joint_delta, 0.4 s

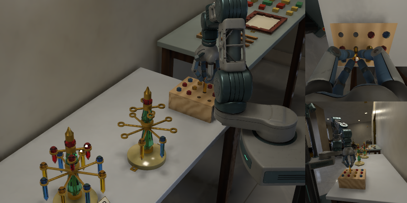R joints 16 69 18 110 0 51 -5, 250 -413 160, 0 -1 -100, 16 -99 1, 18, tips 0 -19 157, 19 0 157, 0 18 157, -18 0 157. Torso joints 580. Base. Camera 561 1347 1142, -4 -85 -53, -100 4 2

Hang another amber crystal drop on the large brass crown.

R481496399488501615521485t500505498i492500496m500492496r508500496 B500500500
